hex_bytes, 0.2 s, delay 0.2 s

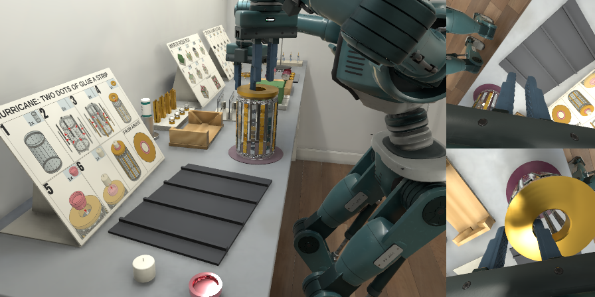R 66 257 1050, -1 100 0, 86 1 -51, 38. L 82 153 727, 0 100 -1, -98 0 -21, 16. Base. Camera 459, 0 40 92, 100 0 0

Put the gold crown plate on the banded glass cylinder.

8008008008008008007DD85D83B85E8008008007ED800800800
